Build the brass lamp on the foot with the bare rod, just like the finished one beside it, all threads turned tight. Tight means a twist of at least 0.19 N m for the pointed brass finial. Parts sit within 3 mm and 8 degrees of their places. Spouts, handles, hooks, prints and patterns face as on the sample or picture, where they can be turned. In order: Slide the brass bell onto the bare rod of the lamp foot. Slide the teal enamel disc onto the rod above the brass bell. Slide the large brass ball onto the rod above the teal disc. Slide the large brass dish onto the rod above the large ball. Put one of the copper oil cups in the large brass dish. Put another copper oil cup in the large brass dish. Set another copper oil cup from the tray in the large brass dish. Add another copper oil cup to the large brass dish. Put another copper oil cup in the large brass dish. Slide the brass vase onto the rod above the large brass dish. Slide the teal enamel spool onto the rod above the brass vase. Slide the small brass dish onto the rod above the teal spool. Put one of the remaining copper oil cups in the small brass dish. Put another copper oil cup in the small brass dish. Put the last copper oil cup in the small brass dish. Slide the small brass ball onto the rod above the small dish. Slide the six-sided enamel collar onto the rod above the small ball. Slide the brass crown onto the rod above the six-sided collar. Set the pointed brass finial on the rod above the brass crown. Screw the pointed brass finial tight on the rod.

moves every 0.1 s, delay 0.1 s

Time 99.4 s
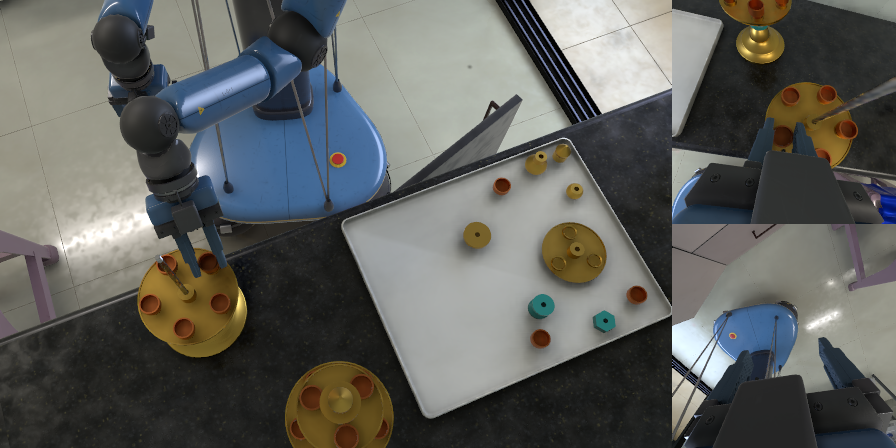C569 R409768409500600500400500491094e403727487 L450729321526577441408500460029e479716415

L500503500
L500501500
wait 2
L500500500500500500514
hold
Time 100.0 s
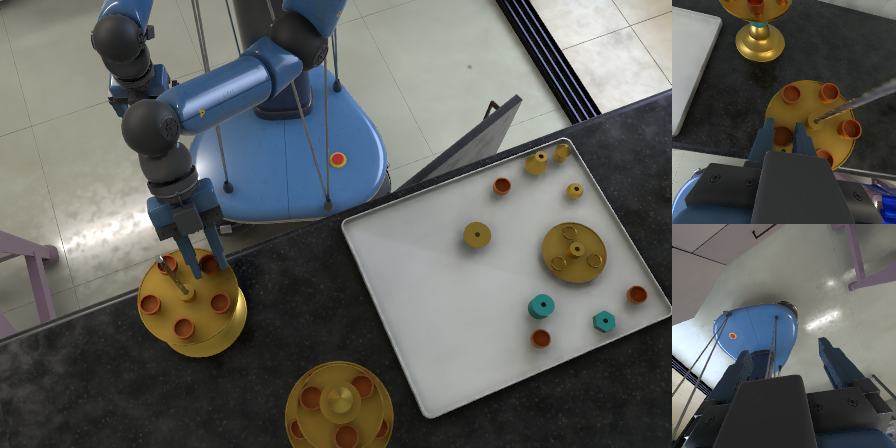C569 R409768409500600500400500491094e403727487 L450731321526577441408500460029e479716415

hold
hold
hold
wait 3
L500496500
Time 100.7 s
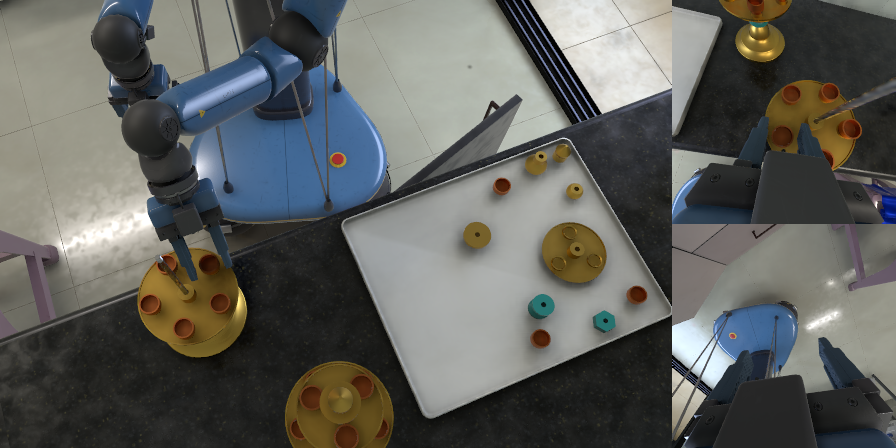C569 R409768409500600500400500491094e403727487 L450731321526577441408500460043e479716415

L501488501
L506481503
L515478506
L528480510
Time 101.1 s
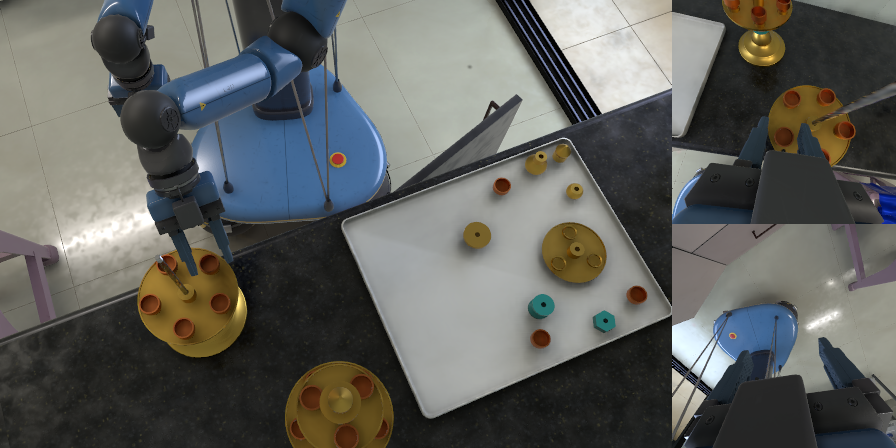C569 R409768409500600500400500491094e403727487 L451725322525577441408500460043e479716414

L540487515
L547494518
L549500518
L549504519
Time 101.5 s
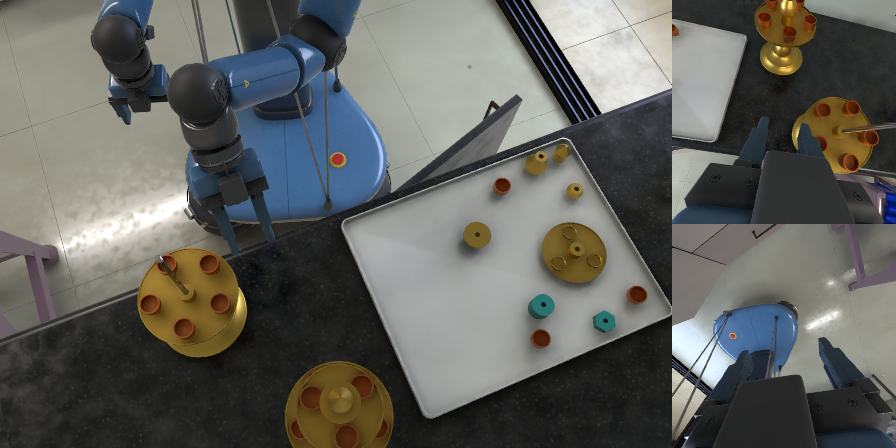C569 R409768409500600500400500491094e403727487 L469720329525577441408500461043e487721418

L549506519
L548508519
L548510519
L547510519
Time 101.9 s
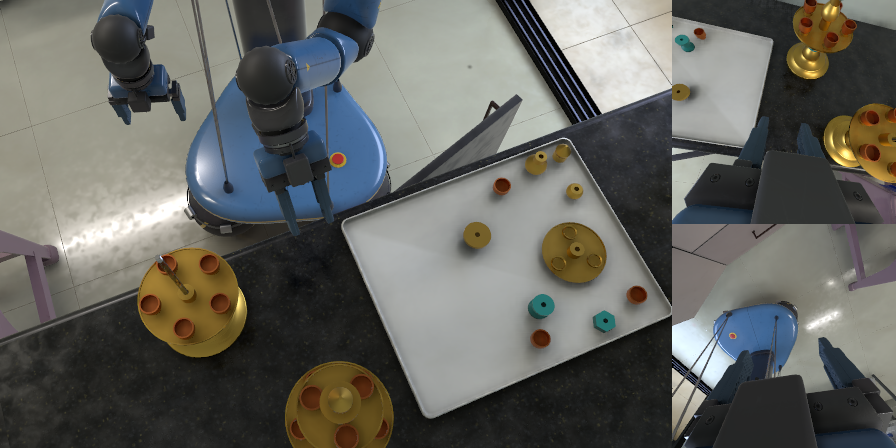C569 R409768409500600500400500491094e403727487 L490723338525577441408500461043e499728428

L547510519
L547511520
L546511520
L547511520
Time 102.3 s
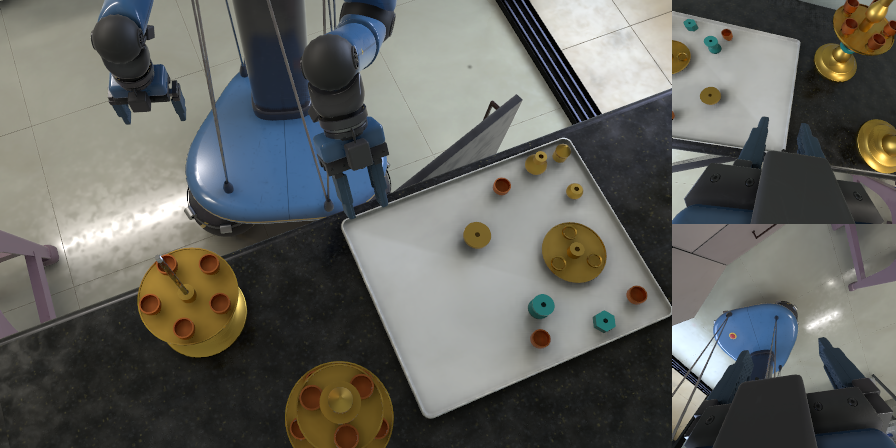C569 R409768409500600500400500491094e403727487 L510728347525577441408500461043e508733440

L547511520
L546511520
L546511520
L547511519
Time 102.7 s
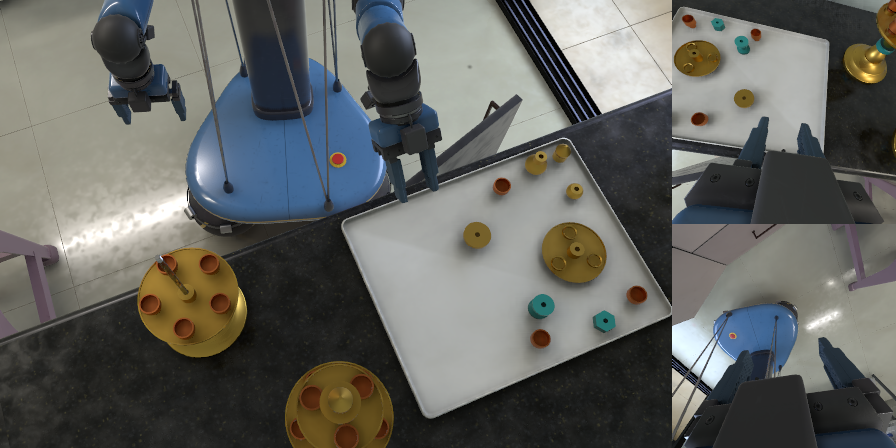C569 R409768409500600500400500491094e403727487 L531733356525577441408500461043e513735454

L547512520
L546512520
L546511520
L546511519
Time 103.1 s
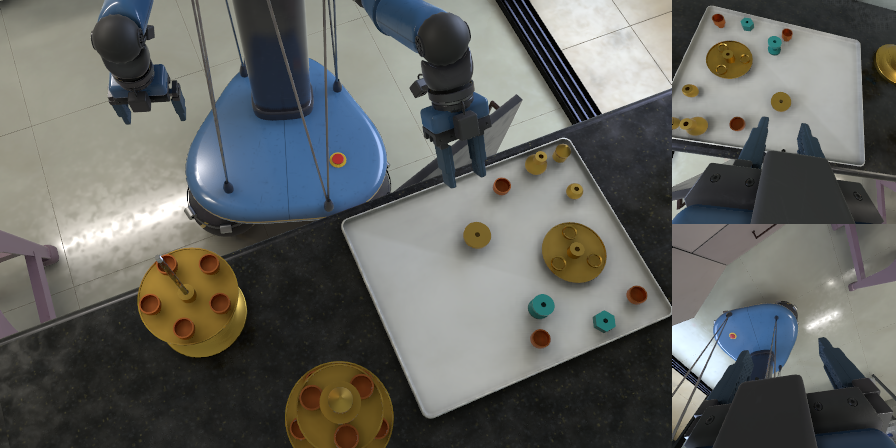C569 R409768409500600500400500491094e403727487 L551738365525577441408500461043e512735463

L546512519
L546512520
L546511520
L542511518
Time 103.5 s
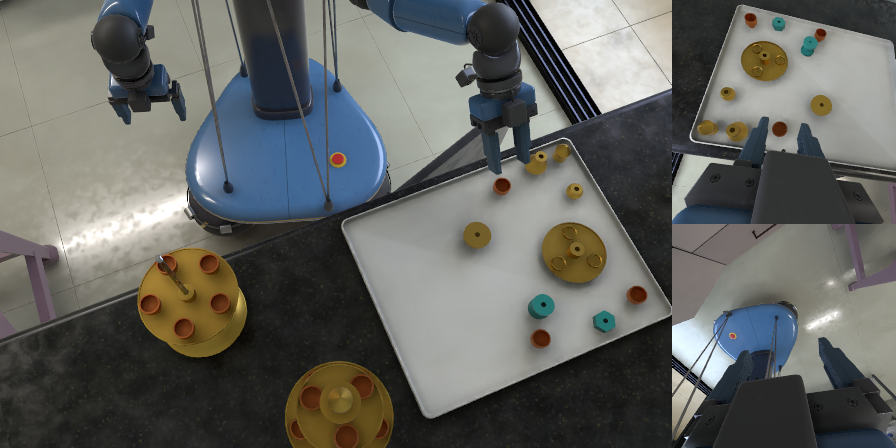C569 R409768409500600500400500491094e403727487 L571743374525577441408500461043e510735463

L536510515
L528508511
L518505507
L510503504
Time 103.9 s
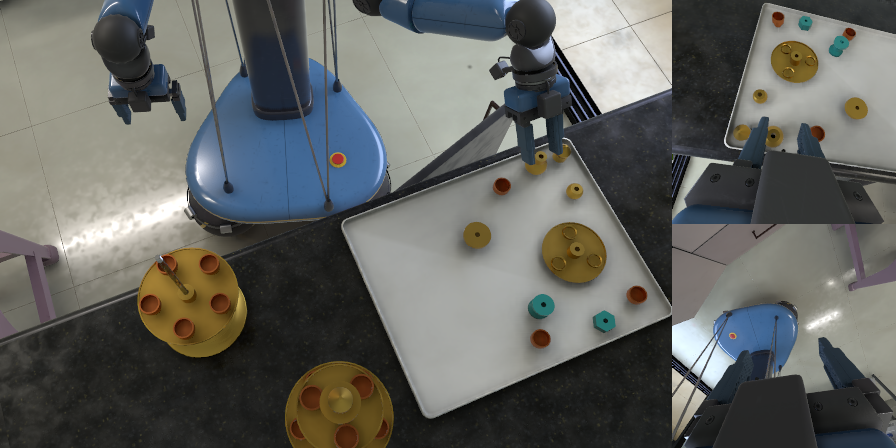C569 R409768409500600500400500491094e403727487 L586748380525577441408500461043e513735460

L504501502
L501500501
hold
hold
L500504500
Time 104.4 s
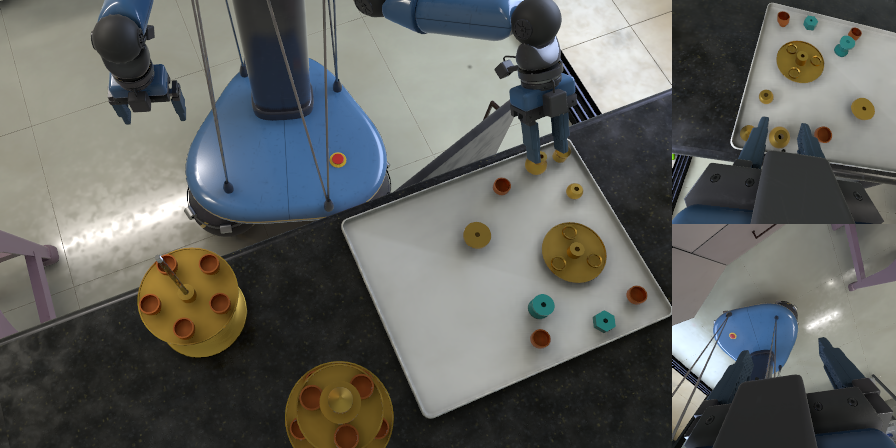C569 R409768409500600500400500491094e403727487 L587748381525577441408500460043e514735459

L500508500
L500509500
L500509500
L500508500
